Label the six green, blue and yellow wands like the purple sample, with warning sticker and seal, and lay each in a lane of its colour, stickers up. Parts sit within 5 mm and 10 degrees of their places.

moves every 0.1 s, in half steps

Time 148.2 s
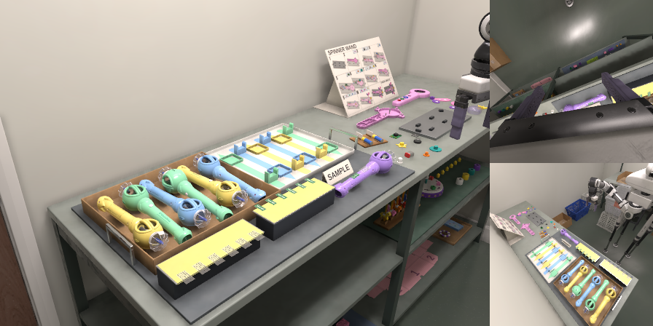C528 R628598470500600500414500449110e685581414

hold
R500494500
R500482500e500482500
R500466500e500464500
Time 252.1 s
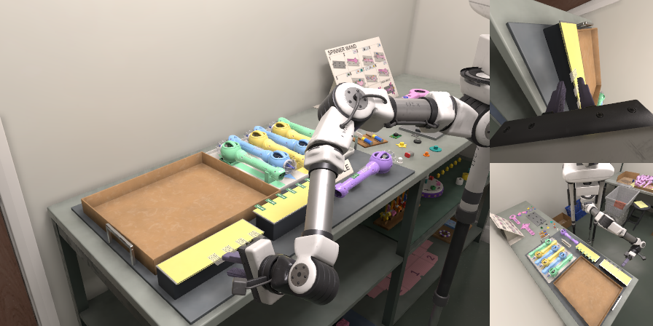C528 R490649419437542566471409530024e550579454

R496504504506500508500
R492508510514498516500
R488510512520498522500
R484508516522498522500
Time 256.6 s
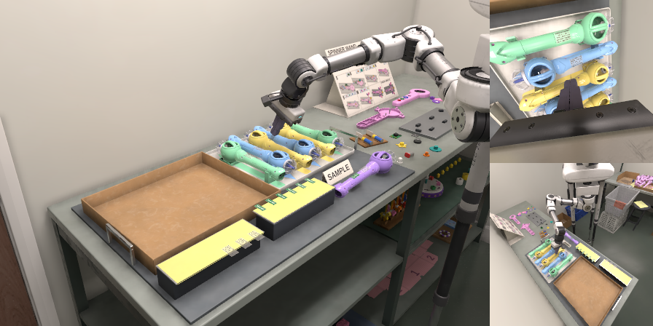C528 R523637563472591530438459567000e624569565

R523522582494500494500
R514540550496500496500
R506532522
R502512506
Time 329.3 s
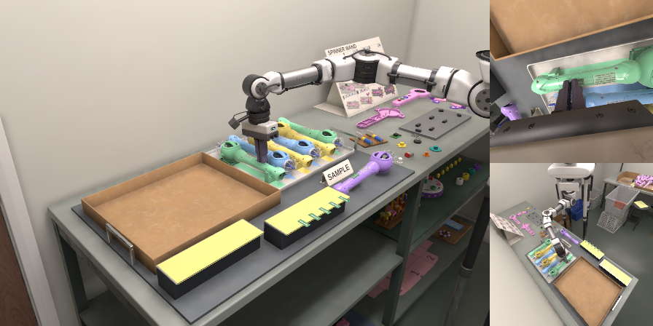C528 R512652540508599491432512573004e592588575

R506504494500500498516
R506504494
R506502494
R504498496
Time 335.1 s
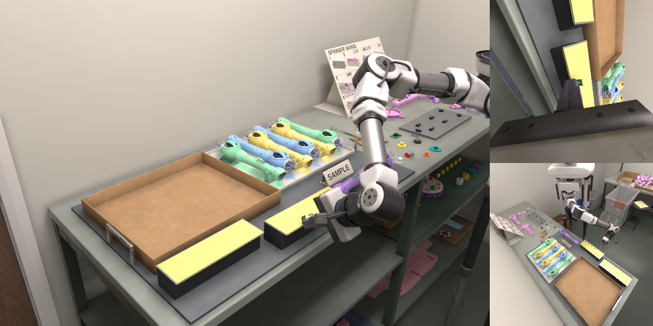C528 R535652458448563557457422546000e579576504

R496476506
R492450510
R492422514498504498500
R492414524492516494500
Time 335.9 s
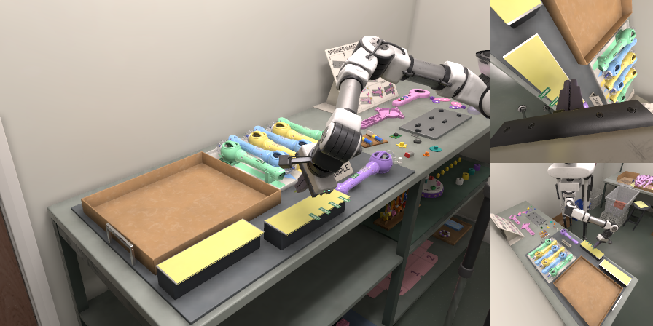C528 R531636472476579556470439573000e579569523

R479504602458584494500
R477504602462586500500
R473504606468588506500
R469504608476590508500
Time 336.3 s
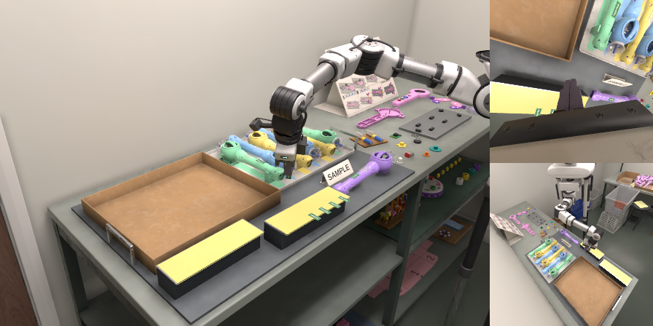C528 R526637497509595530530468590000e581572546

R467502612484592510500
R465500614488594510500
R465500616494594508500
R465502616498594504500
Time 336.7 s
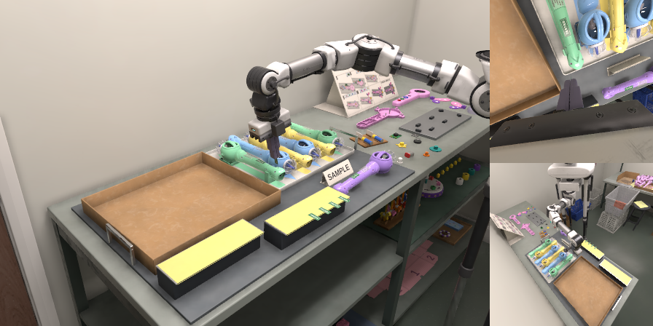C528 R519637522517598511583480552000e587574561

R463502616500594502500
R463500618500594502500
R463500618502592502500
R461502616502592504500
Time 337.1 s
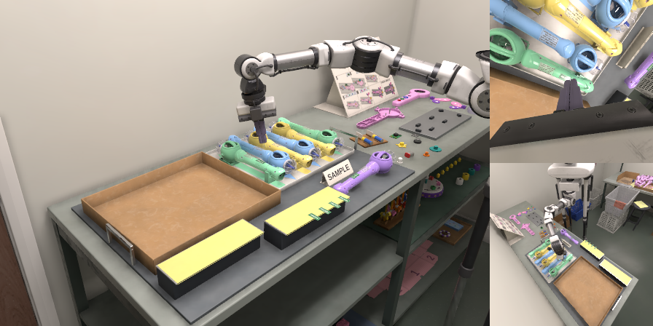C528 R511637547518598497597481486000e589577567

R461502614504590506500
R463504608506584506500
R473524576504562504500
R482542544502536504500
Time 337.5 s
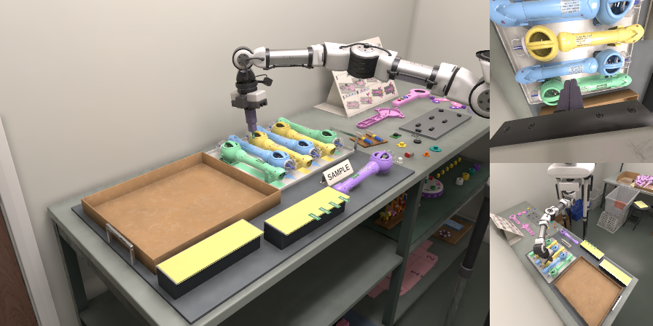C528 R504639569511599490573485433000e588582566

R492534518502514502500
R498514504
R498502498
hold
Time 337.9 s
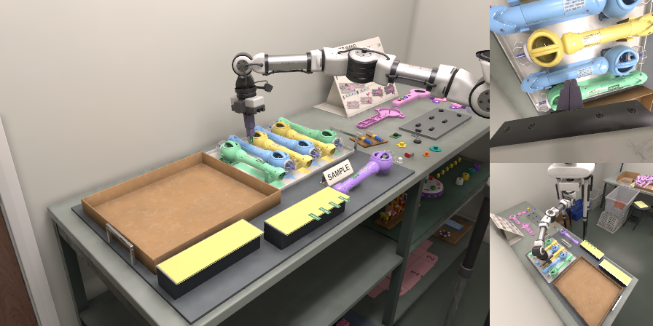C528 R503644572510599490569486429000e587585566

R500502500500500500500
hold
hold
R500498498
hold
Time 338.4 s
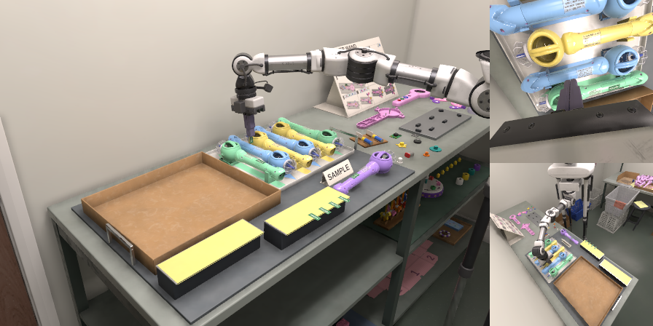C528 R503644572510599490568486428000e587585566

hold
R498510500
R496520502502500502500
R494522506510500510500
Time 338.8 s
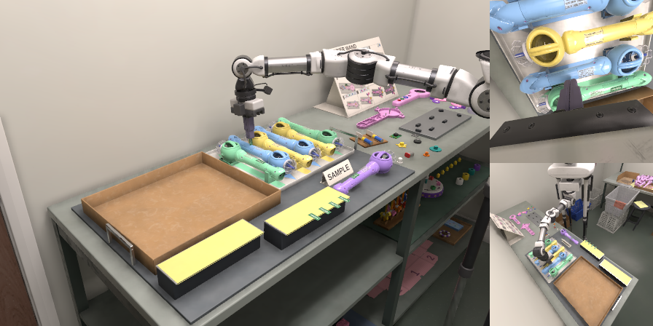C528 R503646572508599491569488428000e587586566

R492516512518500516500
R490512514522500520500
R488512512520500522500
R490516510514500516500
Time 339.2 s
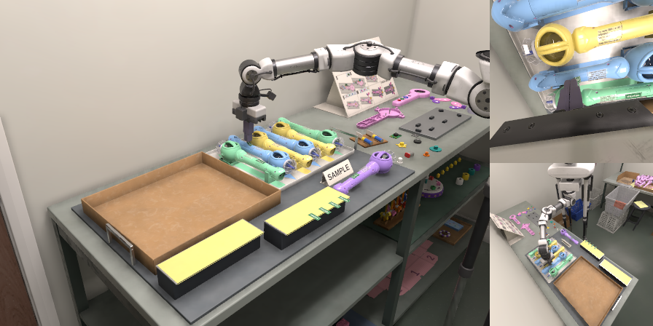C528 R501649574494600506569508428000e593581574

R494518508508500510500
R496518502504500504500
R498516500
R500514500
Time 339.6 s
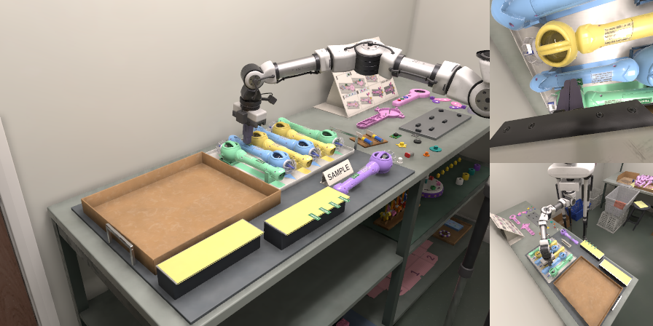C528 R500651575491599509569513428000e594581576

hold
hold
R500510500
R498502500500500500500
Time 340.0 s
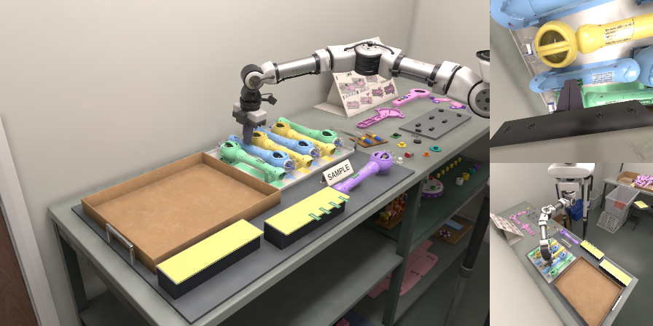C528 R500652575491599509569513428000e594582576

hold
R500500500
hold
R500500500500500500510
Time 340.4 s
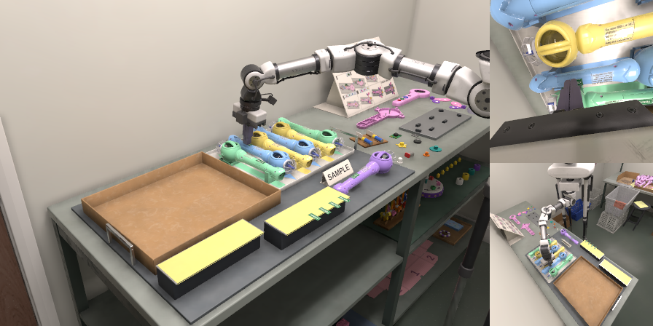C528 R500652575491599509569513428000e594581576

R500504500500500500507
R500506500
R502508500
hold
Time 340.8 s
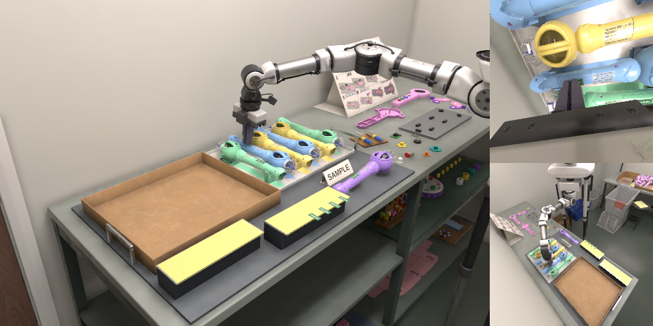C528 R500652575491599509569513428004e594581576

hold
R500508502500500498505
R498508502
R496506504500500500509
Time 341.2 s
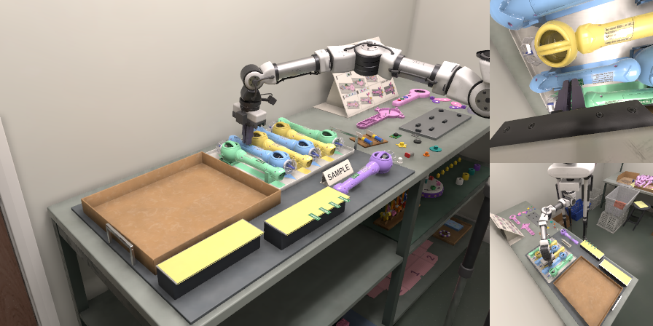C528 R500652575492599509569512428007e594582576

R496506506
R496508504500500500507
R494508506
R494506506
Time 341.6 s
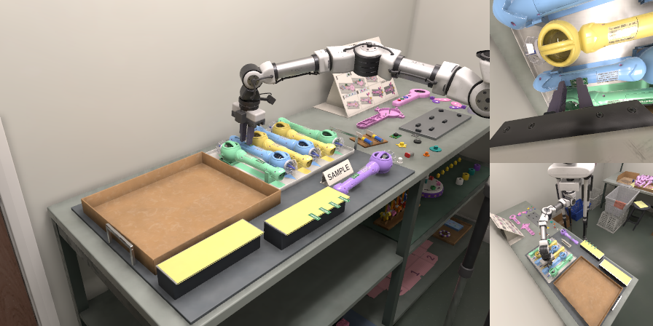C528 R499652576491599509568512428020e593582575

R494502506
R496498504
R496494506500500498500
R492494508498500496500
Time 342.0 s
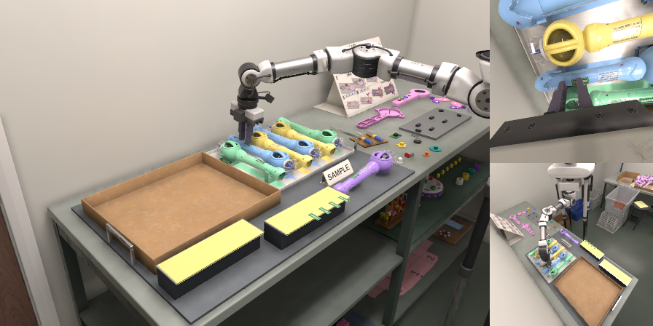C528 R498651577493599508569511428020e592583574

R490498508494500496500
R490502506494500496500
R494504506
R498506500
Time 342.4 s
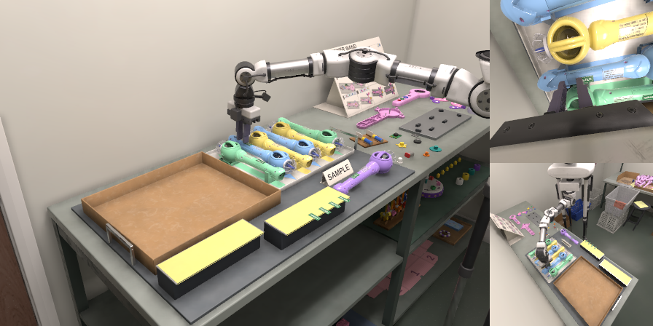C528 R496651579495600505569507428020e589586570

R500508502500500498500
R500508502
R500506500500500500500
hold
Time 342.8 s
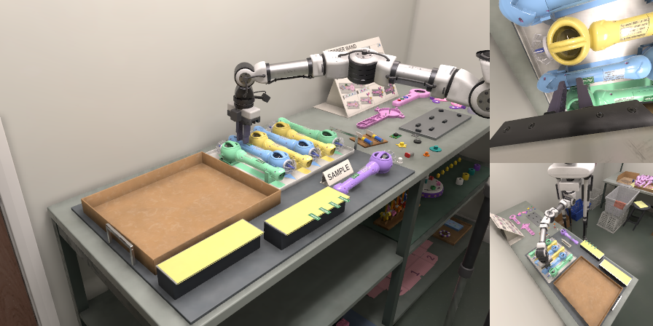C528 R496652579495600505569507428020e589586569

hold
R502506498
R504506496
R504506496
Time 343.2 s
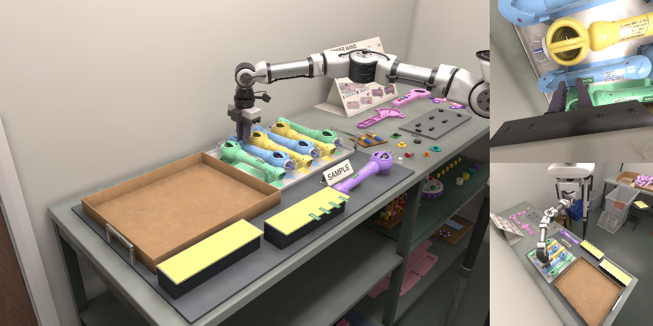C528 R497652578495600505569507428020e589586570

R504506496
hold
hold
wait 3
R502476498
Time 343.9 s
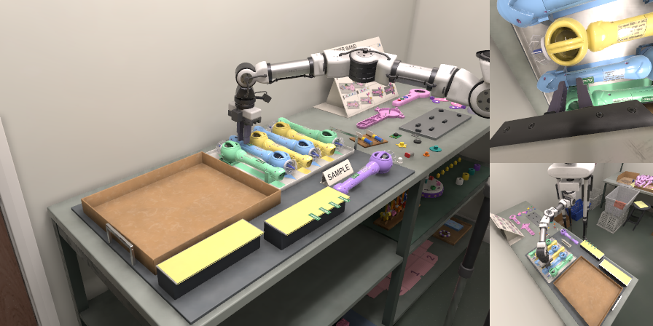C528 R497652578495600505569507428020e590586570

R504448490498494498514
R520444456494470494500
R539466416492440488500
R553484392492422484500
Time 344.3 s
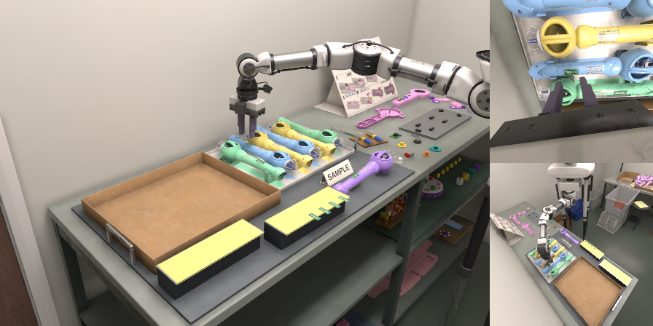C528 R501643569499600501583502445034e592580572

R557496384492416482500
R559498382494412484500
R557500382498412488500
R557500384500412490500
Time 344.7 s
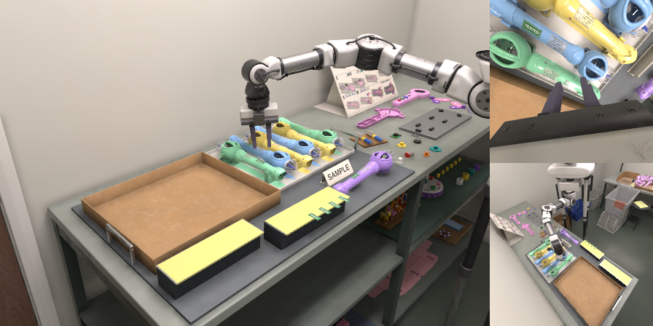C528 R513642544509600501599491505034e592576572

R555500384500412490500
R555500384502414490500
R555500386506414490500
R553498386508414490500
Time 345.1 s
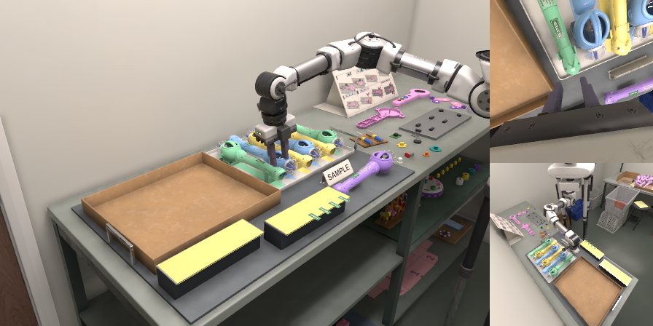C528 R525642519512599511576483563034e589574566

R553498388512414490500
R551498390518414490500
R549498392524414490500
R545498390532414494500
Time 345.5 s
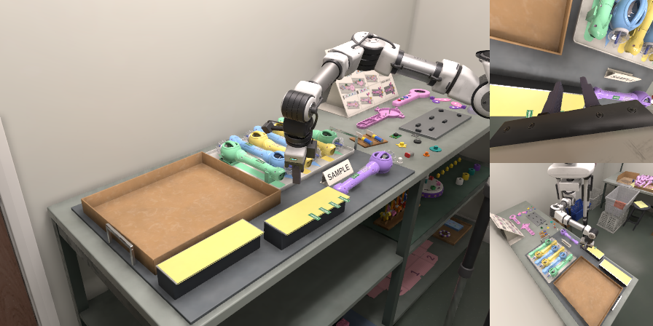C528 R534642498508596528529471591034e583571549

R543498392538416498500
R541494394544418506500
R537492398548420514500
R531494400548422522500
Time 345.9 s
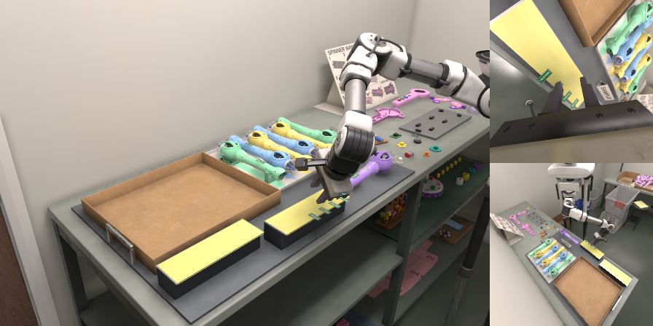C528 R543641474482583553474444579034e580567522

R525500408542430526500
R510526446526456518500
R494548488510484508500
R490540508500498502500
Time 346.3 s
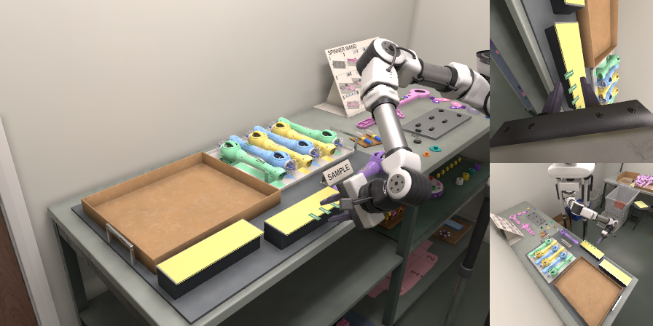C528 R546646460448562558458422546034e581568506

R496518508498500500500
hold
hold
R498500500
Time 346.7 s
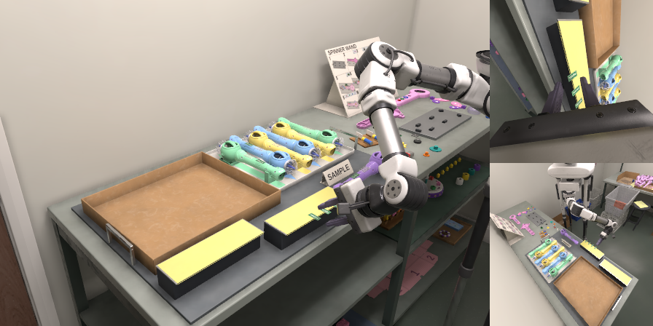C528 R546648460447563558458422546034e580569506

hold
hold
hold
R492510508
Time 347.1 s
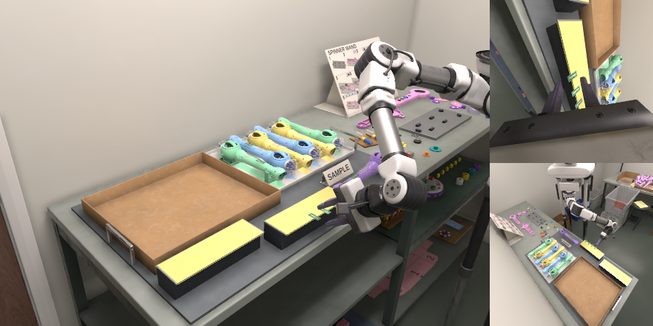C528 R546648461447563557458422546034e580569507

R484520516
R480522518
R482518516
R490510510
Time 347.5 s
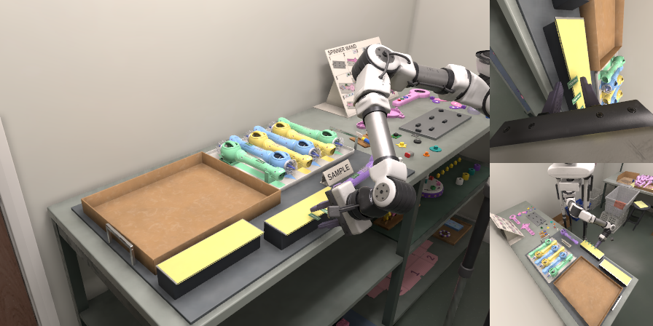C528 R542652464448563558458422546034e579571509

hold
hold
R500500500500500500466
hold
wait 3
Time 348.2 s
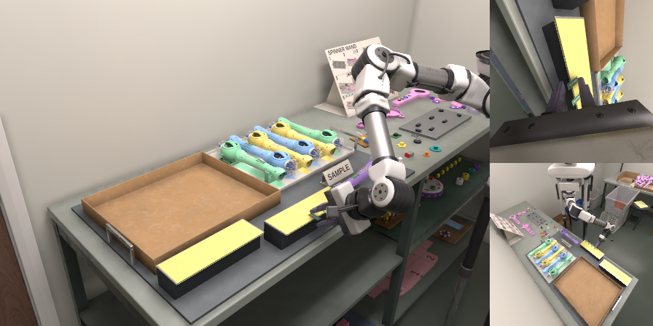C528 R542652464448563557458422546018e579572509

hold
R498500502
hold
R500500500
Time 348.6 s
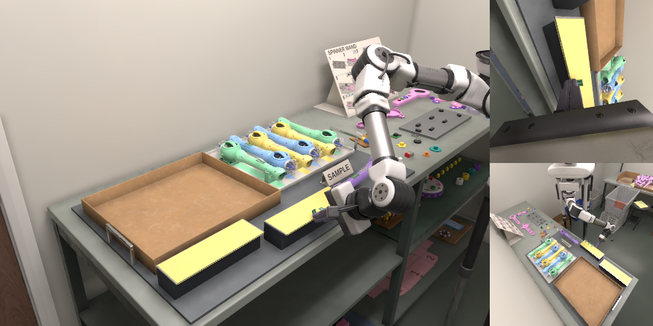C528 R542652464448563557458422546000e579572509

hold
hold
R496476504
R492448510
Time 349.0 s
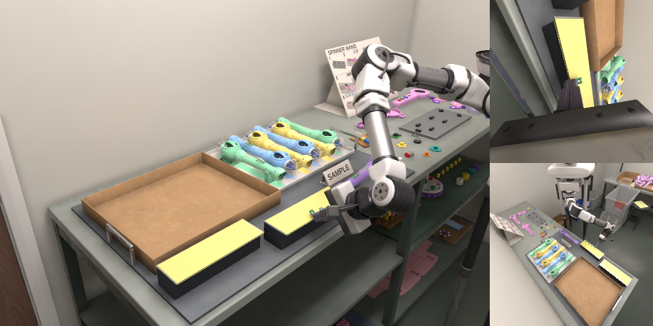C528 R542651465448563558458422546000e580570510

R492422516498500498500
R492414530496500496500
R491442568490500490500
R487482604484500484500e509480634
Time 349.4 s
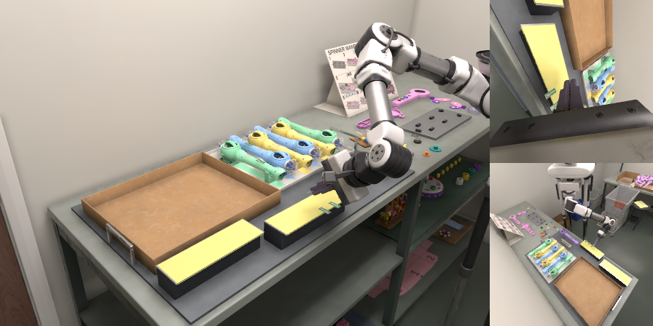C528 R540635472450567555455425549000e583559521

R487502624480500482500e513506660
R487506624480500480500e521532666
R487504624480500480500e535532654
R487506624480502482500
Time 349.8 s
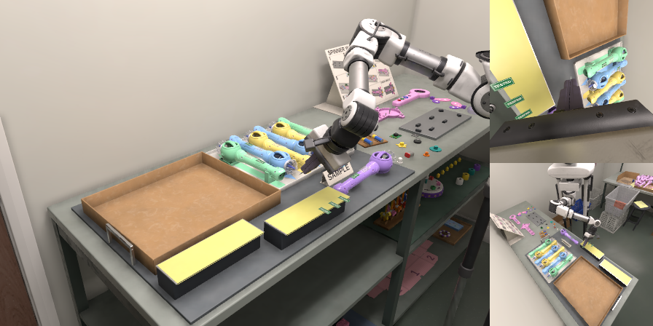C528 R537636499460580544445441559000e588563555

R487504624482502482500
R489504622482500480500
R487504622480500480500
R487504624480500482500
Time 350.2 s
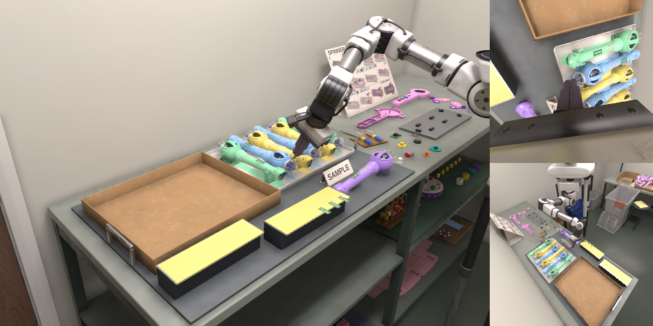C528 R535637525472591531438458566000e602565579

R489504624480500482500
R489502622482500482500
R487504620482500482500
R489506614482500482500
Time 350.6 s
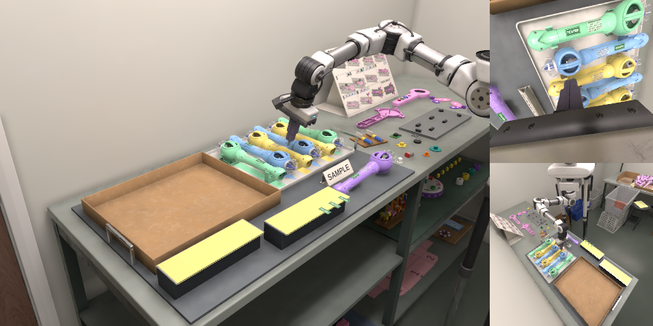C528 R533637548482596519434474571000e615570593

R493524586486500486500
R494542552492498492500
R496536522
hold
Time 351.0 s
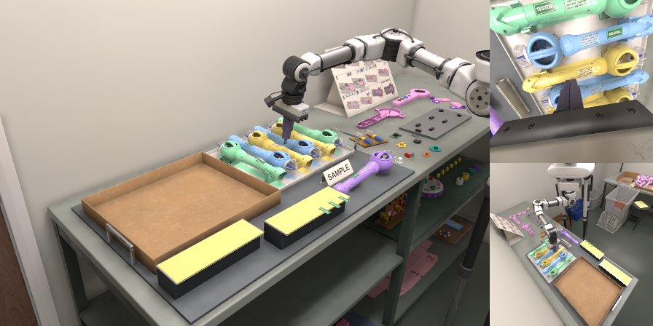C528 R531644565491599510432486572000e618577597

R500502500500500500500
hold
hold
hold
hold
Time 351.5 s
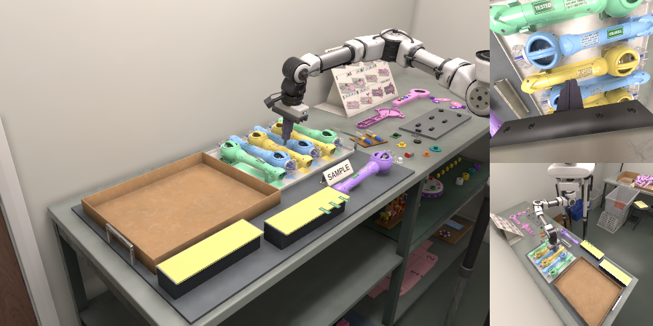C528 R531644565491599510432486572000e618577597

R502508498
R504518496498502498500
R508520492490502490500
R510514490482500484500
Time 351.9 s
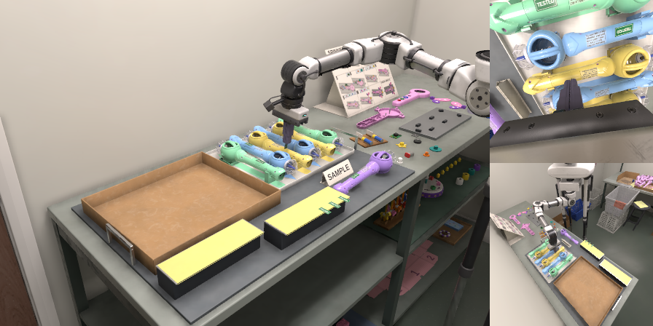C528 R533647564495600505432493573000e617579597

R510514488480500480500
R510514488480500480500
R510518490484500484500
R508518494490500492500
